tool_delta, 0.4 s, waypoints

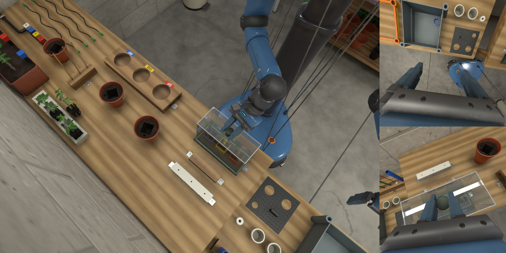R 137 785 298, -50 80 -34, -57 0 82, 29. L 537 757 29, -2 100 -1, -73 0 68, 94. Base. Camera 1790, 0 93 38, 100 0 0

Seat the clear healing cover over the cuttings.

R500499499500499500521 L500500500
